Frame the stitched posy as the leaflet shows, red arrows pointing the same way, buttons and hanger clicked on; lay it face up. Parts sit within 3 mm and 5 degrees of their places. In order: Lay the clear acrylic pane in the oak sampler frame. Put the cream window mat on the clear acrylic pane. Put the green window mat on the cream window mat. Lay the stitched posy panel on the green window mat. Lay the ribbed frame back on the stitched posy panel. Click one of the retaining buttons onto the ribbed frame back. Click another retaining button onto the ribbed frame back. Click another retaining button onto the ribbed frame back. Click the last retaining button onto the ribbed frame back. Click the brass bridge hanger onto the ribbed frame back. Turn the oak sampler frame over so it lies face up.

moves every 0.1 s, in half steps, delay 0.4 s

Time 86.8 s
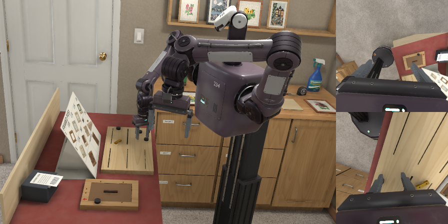C524 R491743694500600500414500449050e527616724 L515643521500600500404500530110e592566510

hold
hold
hold
hold
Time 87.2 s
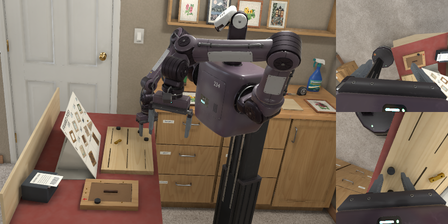C524 R494745706500600500416500446050e531612725 L515643521500600500404500530110e592566510

hold
R503498497
hold
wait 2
R504506495
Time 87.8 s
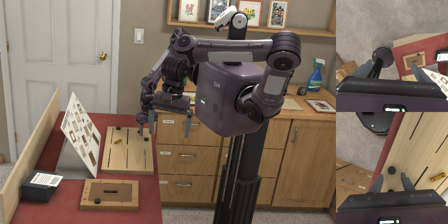C524 R494745706500600500416500446050e531612725 L515643521500600500404500530110e592566510

R506514494502498501500
R507522492
R507528492500498500460
R505524493500500500460
R503514497500500500460
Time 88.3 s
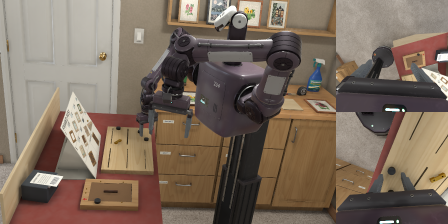C524 R494746705500600500416500446050e531613725 L515643521500600500404500530110e592566510

hold
R504500501499500502463
hold
R503498499
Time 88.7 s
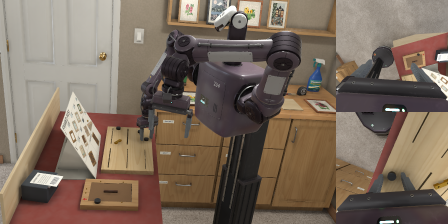C524 R495751704500600500417500445050e526616724 L515643521500600500404500530110e592566510

hold
hold
hold
hold
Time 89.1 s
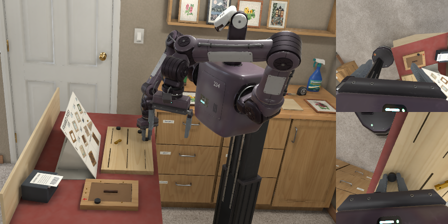C524 R495752704500600500417500445025e526616724 L515643521500600500404500530110e592566510

hold
R504490495
R503480486
R497472465
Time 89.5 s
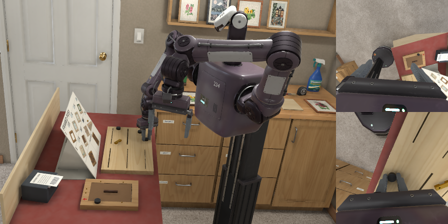C524 R495752704500600500417500445025e526616724 L515643521500600500404500530110e592566510

R494470439
R491478416e482524498
R487486400e467536497
R487490394
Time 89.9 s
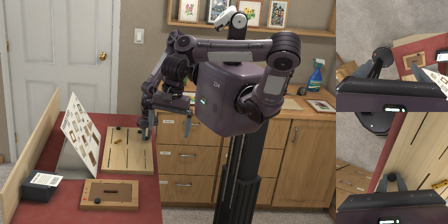C524 R495749702500600500417500445025e527615724 L515643521500600500404500530110e592566510

R489492394
R489494394501500498500
R487494394
R489496392
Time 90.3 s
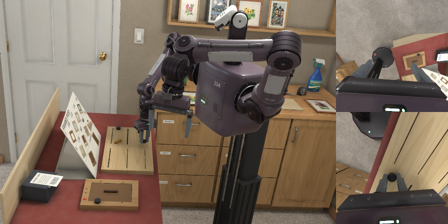C524 R492745683499600500417499445025e524619724 L515643521500600500404500530110e592565510

R489498392
R487498394
R487496394
R489498394
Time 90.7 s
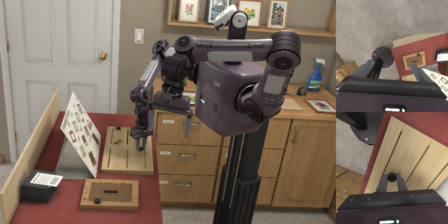C524 R489744659500600500417500445025e509628718 L515643521500600500404500530110e592565510

R489498394
R488498396
R489500394
R489500394
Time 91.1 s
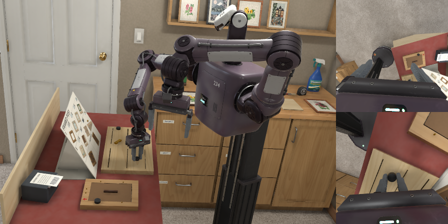C524 R486744636500600500417500445025e492639704 L515643521500600500404500530110e592565510

R489500394e465520394
R486502395e473514397
R488502396e478502393
R489504394e486494389
